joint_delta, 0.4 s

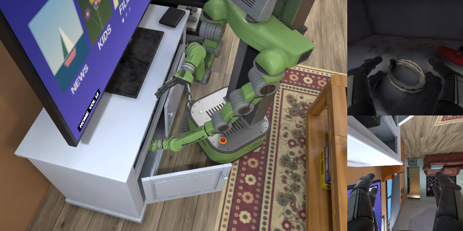R joints -34 -17 66 113 142 112 53, 474 64 820, 78 52 -34, -55 83 0, 126, tips 18 -74 147, 18 74 147, -18 74 147, -18 -74 147. L joints -21 25 -10 46 145 -24 -49, 654 -86 321, 80 -56 -24, -57 -82 0, 99, tips 18 58 146, 18 -57 147, -18 -59 147, -18 59 147. Torso joints 283. Camera 854 715 1821, -28 -48 -83, -86 50 0

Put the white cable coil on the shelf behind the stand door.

Rm500500500r500500500 L515375540644325534660508t500504500i500496500m500496500r500504500
